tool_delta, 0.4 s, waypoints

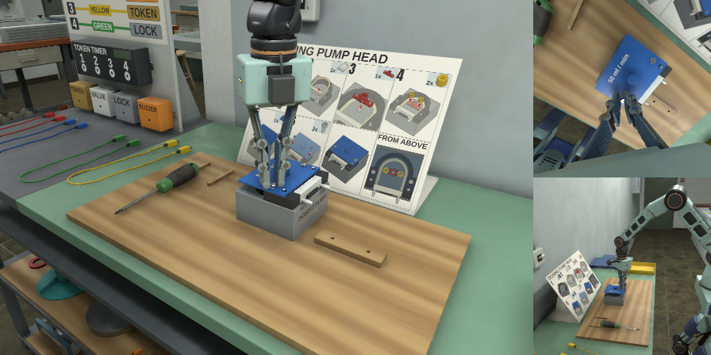R 9 274 550, 0 100 0, 97 0 25, 9. Base. Camera 1191, 0 45 89, 100 0 0

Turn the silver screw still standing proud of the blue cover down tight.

R500499499499500486515 B500500500
